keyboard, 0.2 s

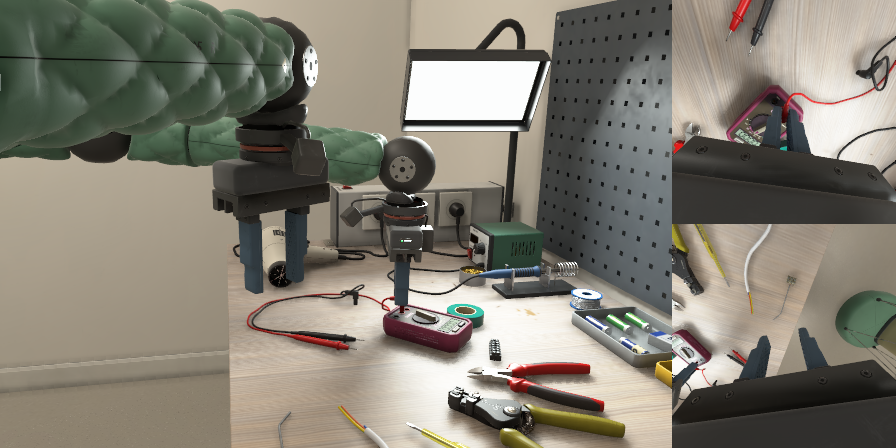R -63 197 560, 0 100 0, -75 0 -66, 41. L 105 334 854, -1 100 0, 4 0 100, 9. Camera 391, 0 25 97, 100 0 0

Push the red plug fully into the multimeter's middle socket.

L> a1 f5 x9
